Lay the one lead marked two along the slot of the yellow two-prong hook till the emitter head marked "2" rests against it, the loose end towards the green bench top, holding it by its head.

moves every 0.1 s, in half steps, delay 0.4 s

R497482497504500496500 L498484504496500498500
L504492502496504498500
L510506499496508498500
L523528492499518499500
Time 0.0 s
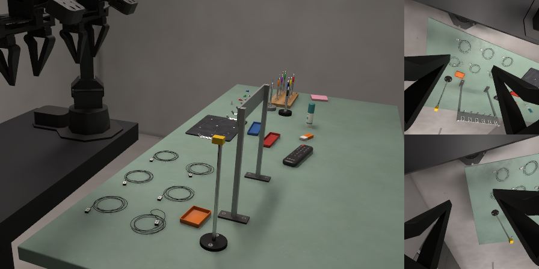C521 R428550428498600498525502597066 L439550478500600502526498597066

L537550484500528500500
L549564479500536500500
L555578474500542500497
L556584472501546499500
L556584472500548500485
L556582472500548500500
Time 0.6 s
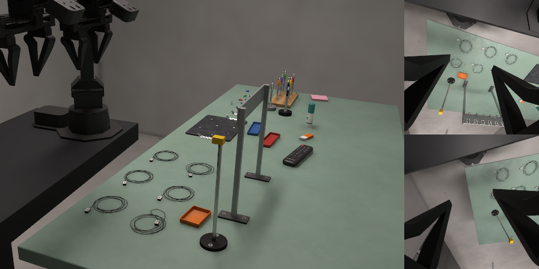C521 R428550428498600498525502597066 L441554477500600502535498594066

L558582471500548500486
L556578467499548499500
L558574462497548497489
L557572461497548497500
L558572460497548497500
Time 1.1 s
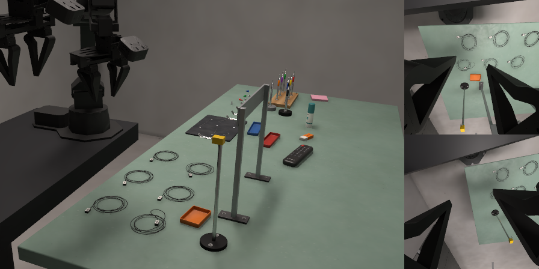C521 R428550428498600498525502597066 L452572471500600504564497577049

L561570460497548497500
L561570460497550497500
L561570460496550498500
L561572460496548498500
L561572462497548497500
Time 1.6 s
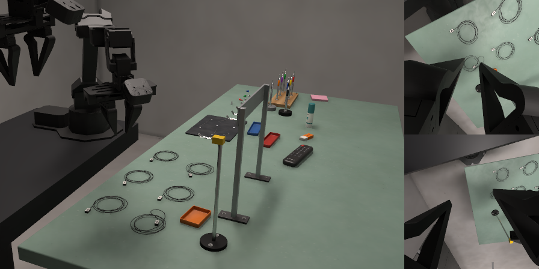C521 R428550428498600498525502597066 L462590464501600506587496550024

L561572465497548497500
L559568467497546497500
L555566468497540497500
L548556475497530497500
L539540480
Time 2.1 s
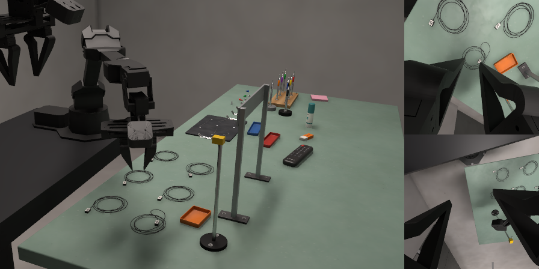C521 R428550428498600498525502597066 L472608458502600506599497515024

L529518484
hold
L513486491
hold
L509480492494502497491
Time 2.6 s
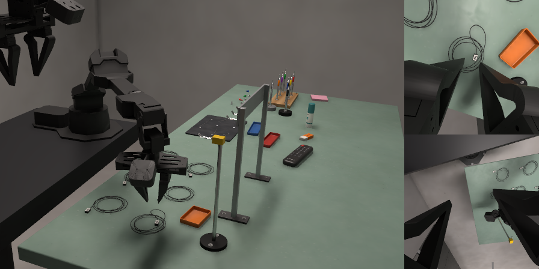C521 R428550428498600498525502597066 L481625454503600508599498489024

L507486493494500497500
L504498496496498498500
L503512494494498500500
L503526494494496500500
L504530493493498498500
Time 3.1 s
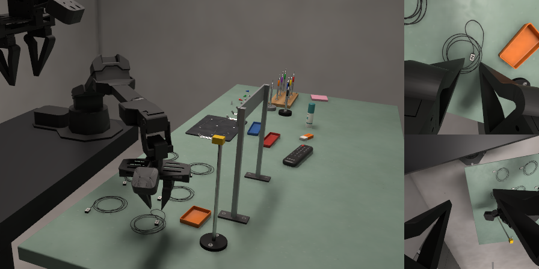C521 R428550428498600498525502597066 L482627453504600507599497488022

L506528495
L507522496
L506514497
L506506497
hold
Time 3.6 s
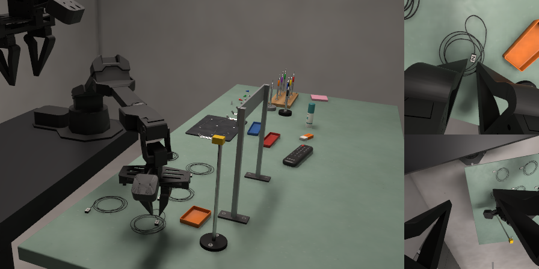C521 R428550428498600499525502597066 L482632452504600506599497489015

hold
L506490497497498500485
hold
hold
hold
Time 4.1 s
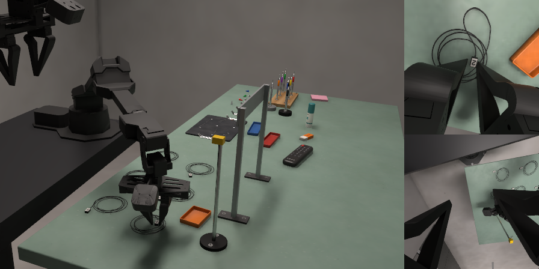C521 R428550428498600499525502597066 L482637452504600505599497488015

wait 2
L507456490492498497500
L510426485486496494500
L508408485478490491500
L506396486471484486500
L503392486462480483500
L500398486461480482500
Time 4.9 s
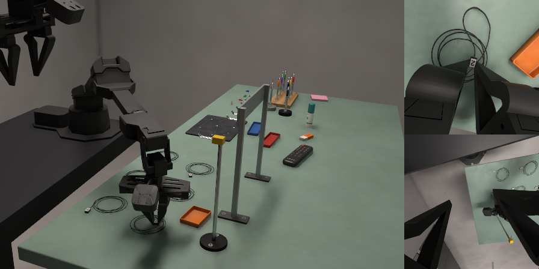C521 R428550428499600499525502597066 L482637452504600505599497489008

L499408487464484482500
L499420487469488485500
L498436489
hold
L499452490
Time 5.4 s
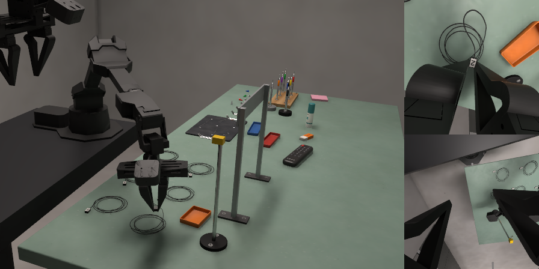C521 R428550428499600499525502597066 L483626451511599490599489501008

hold
L500452489490498495500
L502444487486496494500
L505434487480492491500
L503418486471486486500
L502404487462482483500
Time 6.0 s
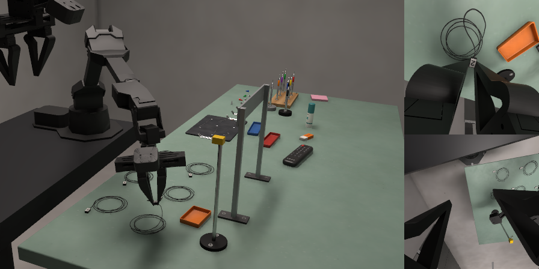C521 R428550428499600499525502597066 L482623451515598484599486506008

L499394484457480480500
L498392486455478479500
L496392484454478477500
L496392487454478477500
L496392487454478477500
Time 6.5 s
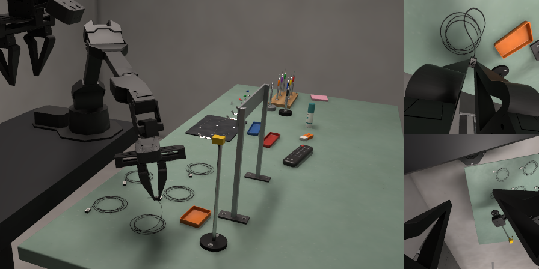C521 R428550428499600499525502597066 L483618451520595477597483515008

L498392489454478480500
L496392487454480480500
L496394487455482479500
L496396490457482480500
L496396490458482479500
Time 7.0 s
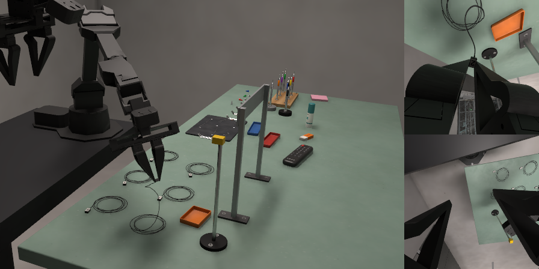C521 R428550428499600499525502597066 L483605449538583459590478537008

L499398493458480479500
L503398492460480477500
R496484496 L507398490461480476500
L512396486461480476500
L518408484463478478500
